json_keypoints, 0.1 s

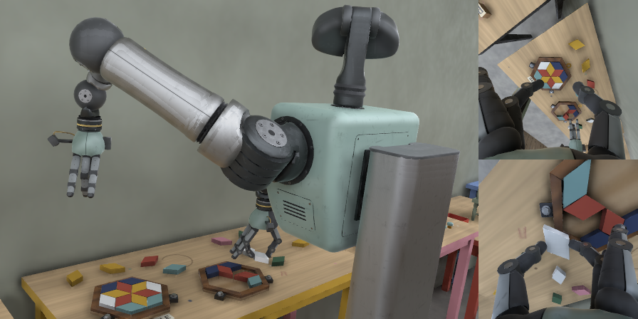R 424 -181 74, 0 0 -100, 48 88 0, 34, tips 0 -28 144, 23 88 141, 0 24 146, -23 83 144. L 582 319 303, 0 0 -100, 83 -55 0, 47, tips 0 34 145, 23 -103 129, 0 -31 147, -23 -103 129. Base. Camera -505 818 646, 72 -67 -20, -67 -74 10
{"right": {"points": [424.1, -180.2, 194.3, 411.3, -204.5, 74.4, 437.4, -156.8, 74.2], "thumb": [0.0, -27.9, 144.4], "index": [23.0, 87.8, 140.9], "middle": [0.0, 24.2, 146.1], "ring": [-23.0, 83.2, 143.5]}, "left": {"points": [582.8, 319.0, 422.7, 610.2, 300.4, 302.5, 554.2, 337.4, 302.8], "thumb": [0.0, 33.6, 145.0], "index": [23.0, -103.2, 128.6], "middle": [0.0, -31.2, 146.9], "ring": [-23.0, -103.2, 128.6]}, "base": [0.0, 0.0, 0.000]}

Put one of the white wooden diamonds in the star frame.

{"right": {"points": [427.2, -152.5, 185.0, 418.1, -169.4, 64.9, 437.8, -134.9, 65.1], "thumb": [0.0, -21.3, 142.8], "index": [23.0, 89.8, 140.1], "middle": [0.0, 14.7, 143.5], "ring": [-23.0, 88.2, 140.0]}, "left": {"points": [582.6, 319.6, 422.4, 610.0, 301.2, 302.3, 554.3, 338.0, 302.5], "thumb": [0.0, 33.4, 145.1], "index": [23.0, -103.3, 129.0], "middle": [0.0, -31.1, 147.0], "ring": [-23.0, -103.3, 129.0]}, "base": [0.0, -0.1, 0.000]}
